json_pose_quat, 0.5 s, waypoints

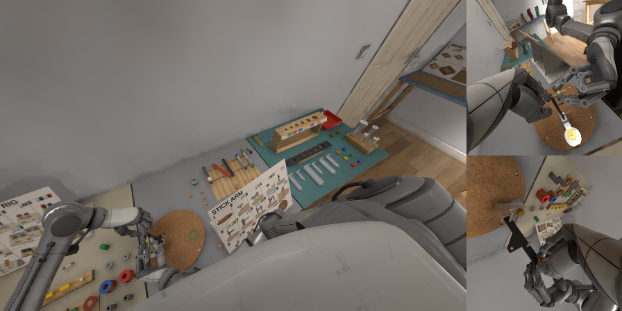R 336 213 210, 100 7 1, -6 90 -42, 6, tips 16 38 134, 26 60 135, 7 60 135, -11 46 60. L 381 229 215, -21 -2 -98, -8 100 0, 11, tips 16 -37 134, 24 -64 135, 7 -64 135, -11 -65 131. Base. Head -24 52. Camera 122 -28 851, 56 -25 -79, -41 -91 0
{"right": {"position": [0.336, 0.213, 0.210], "rotation": [0.697, -0.177, 0.683, -0.128], "gripper": 0.006, "thumb": [0.016, 0.038, 0.134], "index": [0.026, 0.060, 0.135], "middle": [0.007, 0.060, 0.135], "ring": [-0.011, 0.046, 0.060]}, "left": {"position": [0.381, 0.229, 0.215], "rotation": [0.106, 0.038, -0.994, 0.004], "gripper": 0.011, "thumb": [0.016, -0.037, 0.134], "index": [0.024, -0.064, 0.135], "middle": [0.007, -0.064, 0.135], "ring": [-0.011, -0.065, 0.131]}, "base": [0.000, 0.000, 0.000], "head": [-0.420, 0.908]}

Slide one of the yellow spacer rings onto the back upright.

{"right": {"position": [0.339, 0.213, 0.210], "rotation": [0.698, -0.177, 0.682, -0.128], "gripper": 0.010, "thumb": [0.016, 0.035, 0.133], "index": [0.026, 0.061, 0.135], "middle": [0.007, 0.062, 0.135], "ring": [-0.011, 0.045, 0.061]}, "left": {"thumb": [0.017, -0.037, 0.134]}}
